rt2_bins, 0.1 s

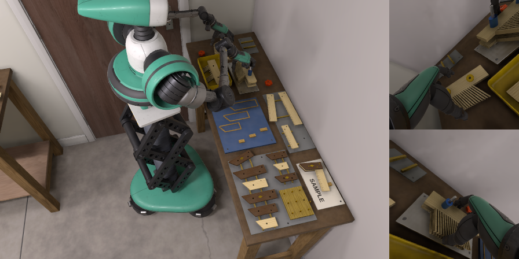R 517 73 911, 6 -2 -100, 96 -26 6, 83, tips 15 -2 124, 24 95 126, 6 95 125, -10 43 56, -22 42 51. L 536 326 896, 0 -1 -100, -92 40 -1, 96, tips 15 12 123, 24 -106 124, 6 -106 125, -10 -41 66, -22 -39 59. Base. Camera -215 -915 2033, 23 54 -81, 89 -45 -4

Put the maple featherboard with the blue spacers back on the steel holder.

0 128 128 128 128 128 128 75 128 128 128 128 128 128 128 128 128 128 128 128 128 128 128 128 128 128 128 128 128 0 128 128 128 128 128 128 128 128 128 128 128 128 128 128 128 128 128 128
